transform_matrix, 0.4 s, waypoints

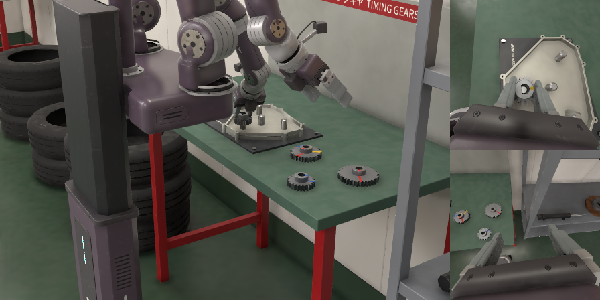R 277 -346 336, 67 -12 -73, 3 -98 18, 94. L 437 268 80, 17 62 -77, 97 -26 0, 37. Base. Camera -604 -1395 797, 46 79 -40, 86 -51 -1
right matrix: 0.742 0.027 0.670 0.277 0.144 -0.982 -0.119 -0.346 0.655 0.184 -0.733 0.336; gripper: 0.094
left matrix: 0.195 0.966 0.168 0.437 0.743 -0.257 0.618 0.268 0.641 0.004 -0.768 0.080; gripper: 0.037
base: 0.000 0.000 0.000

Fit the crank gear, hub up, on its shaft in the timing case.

right matrix: 0.742 0.028 0.670 0.276 0.143 -0.983 -0.118 -0.347 0.655 0.184 -0.733 0.336
left matrix: 0.201 0.964 0.172 0.437 0.741 -0.265 0.617 0.267 0.640 0.004 -0.768 0.070; gripper: 0.026
